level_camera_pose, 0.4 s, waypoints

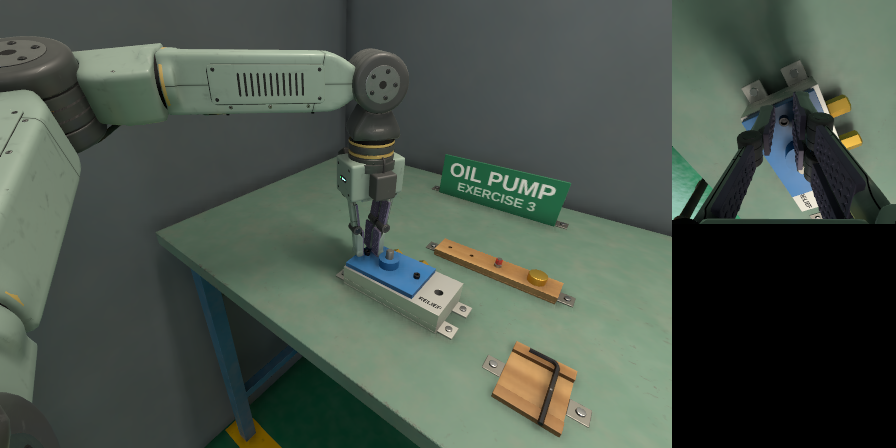R 47 309 446, 0 100 0, 91 0 41, 16. Camera 373, 0 52 85, 100 1 0
R512577362500600500591500541016

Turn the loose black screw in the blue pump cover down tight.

R513577362500600500600500500000
